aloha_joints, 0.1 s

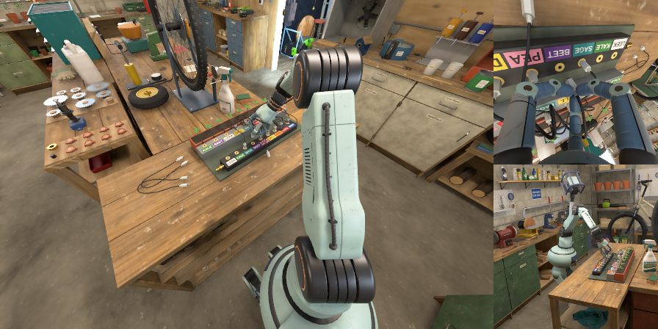R joints 37 35 82 39 69 -119, 503 -220 992, 21 48 -85, 38 76 53, 7, tips 0 -13 131, 9 4 134, -11 5 134. Torso joints 267. Base. Camera 34 165 1510, 50 -37 -78, -60 -80 0
[0.639, 0.610, 1.430, 0.675, 1.211, -2.075, 0.05, 0.000, -0.013, 0.131, 0.009, 0.004, 0.134, -0.011, 0.005, 0.134, 0.267, 0.000, 0.000, 0.000]

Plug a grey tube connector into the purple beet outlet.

[0.634, 0.614, 1.442, 0.669, 1.184, -2.081, 0.00, 0.000, -0.006, 0.127, -0.004, -0.002, 0.124, 0.002, -0.001, 0.124, 0.267, 0.000, 0.000, 0.000]
